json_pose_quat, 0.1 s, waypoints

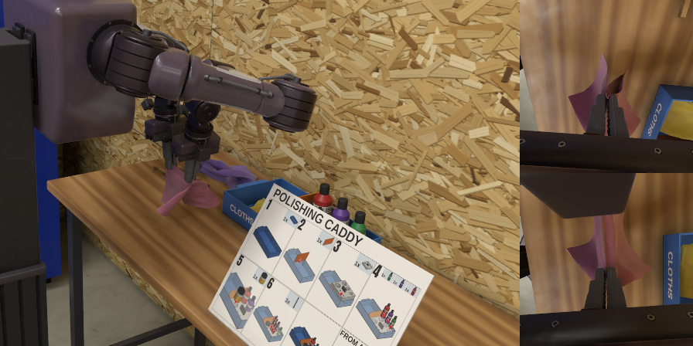R 352 22 155, 4 24 -97, 100 2 4, 2. L 349 113 155, 4 -13 -99, 100 2 4, 3. Base. Camera -494 -1306 846, 58 72 -39, 80 -60 8
{"right": {"position": [0.352, 0.022, 0.155], "rotation": [0.071, -0.692, -0.711, -0.099], "gripper": 0.002}, "left": {"position": [0.349, 0.113, 0.155], "rotation": [0.059, 0.699, 0.712, -0.031], "gripper": 0.003}, "base": [0.000, 0.000, 0.000]}

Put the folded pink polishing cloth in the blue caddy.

{"right": {"position": [0.356, 0.021, 0.165], "rotation": [0.067, -0.694, -0.710, -0.099], "gripper": 0.003}, "left": {"position": [0.353, 0.111, 0.165], "rotation": [0.064, 0.701, 0.710, -0.031], "gripper": 0.001}}
